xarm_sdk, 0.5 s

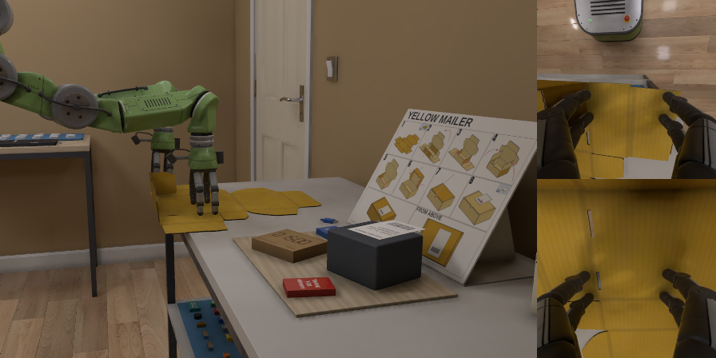R 586 -66 797, 1 0 -100, 2 100 0, 100, tips 18 -58 146, 18 58 147, -18 58 146, -18 -59 147. L 504 191 808, -9 -12 -99, 2 99 -12, 100, tips 18 58 147, 18 -58 147, -18 -57 147, -18 58 147. Base. Camera 350 -1451 1123, 28 94 -18, 96 -28 0
right.set_servo_cartesian([585.9, -65.6, 796.8, 179.8, 0.8, 179.0])
right.set_gripper_position(676)
right.move_thumb(18.2, -58.1, 146.5)
right.move_index(18.4, 58.1, 146.6)
right.move_middle(-18.4, 57.6, 146.2)
right.move_ring(-18.4, -58.6, 146.5)
left.set_servo_cartesian([504.1, 191.1, 808.2, -173.1, -4.9, 178.1])
left.set_gripper_position(672)
left.move_thumb(18.4, 58.0, 146.7)
left.move_index(18.4, -57.7, 146.7)
left.move_middle(-18.4, -57.3, 146.9)
left.move_ring(-18.4, 57.7, 146.7)
base.move(0.0, 0.0, 0.0)

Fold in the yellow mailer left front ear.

right.set_servo_cartesian([581.9, -66.4, 780.3, 180.0, 0.0, 179.6])
right.set_gripper_position(668)
right.move_thumb(17.6, -58.6, 146.6)
right.move_index(18.4, 57.1, 147.9)
right.move_middle(-18.4, 58.3, 146.6)
right.move_ring(-18.4, -52.6, 148.2)
left.set_servo_cartesian([500.4, 121.3, 806.8, -172.9, -4.8, 178.3])
left.set_gripper_position(680)
left.move_thumb(18.4, 58.5, 146.6)
left.move_index(18.4, -59.3, 146.1)
left.move_middle(-18.4, -58.1, 146.7)
left.move_ring(-18.4, 58.0, 146.6)
base.move(0.1, 0.0, 0.0)
